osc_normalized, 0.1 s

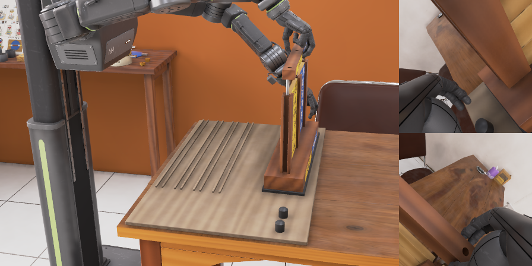R 636 19 1096, -1 -1 -100, 100 7 -1, 25, tips 14 19 104, 20 57 105, 5 56 105, -8 36 47, -18 35 42. L 622 270 831, -1 0 -100, -100 -1 1, 46, tips 12 -10 105, 20 -68 105, 5 -69 105, -8 -34 56, -18 -33 50. Base. Camera 828 -1475 1479, -28 88 -38, 96 29 -3

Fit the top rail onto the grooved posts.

[0.000, 0.000, 0.000, -0.002, 0.006, 0.007, 0.75, 0.000, 0.000, 0.000, 0.000, 0.000, 0.000, 0.000, 0.000, 0.000, 0.000, 0.000, 0.000, 0.000, 0.000, 0.000, 0.000, 0.000, 0.000, 0.000, 0.000, 0.000, -0.15, 0.000, 0.000, 0.000, 0.000, 0.000, 0.000, 0.000, 0.000, 0.000, 0.000, 0.000, 0.000, 0.000, 0.000, 0.000, 0.000, 0.000, 0.000]
